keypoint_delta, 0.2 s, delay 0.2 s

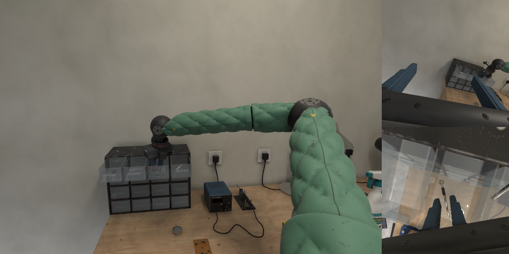R -152 333 788, -18 95 25, 81 0 59, 19. L -533 100 271, -5 7 100, 99 -11 6, 110. Camera 362, 0 18 98, 100 0 0

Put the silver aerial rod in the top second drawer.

R499515504497498499496499500 L500500499501499500501499500
